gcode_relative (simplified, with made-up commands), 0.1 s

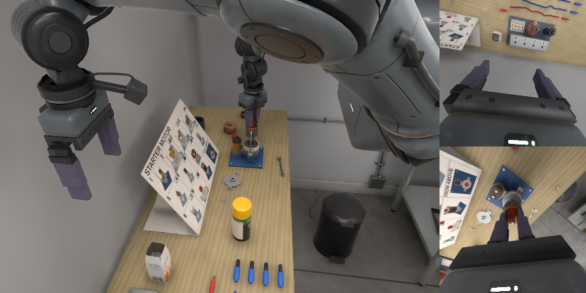R 318 -326 170, 0 0 -100, -70 -72 0, 22. L 518 322 479, 0 0 -100, 0 100 0, 94. Base. Camera 256 654 797, 15 -78 -60, -99 -17 -3

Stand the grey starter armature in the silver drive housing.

T1 G91 G1 X0.0 Y-0.7 Z-4.6 A0.0 B0.0 C0.0 S0.2
